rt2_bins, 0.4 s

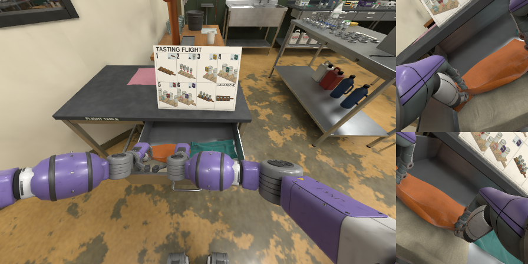R 477 80 752, 15 0 -99, 99 -2 15, 0, tips 15 34 124, 21 46 124, 4 45 124, -13 47 122. L 481 239 753, 15 -1 -99, -99 1 -15, 0, tips 17 -41 123, 21 -57 124, 3 -47 125, -13 -48 122. Base. Head 0 50. Camera 155 0 1330, 64 0 -77, 0 -100 0

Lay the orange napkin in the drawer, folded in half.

0 127 128 127 128 130 128 255 128 126 128 129 131 129 128 130 129 128 130 128 127 128 127 128 129 128 255 128 130 129 128 126 128 128 126 129 128 126 128 128 128 128 128 128
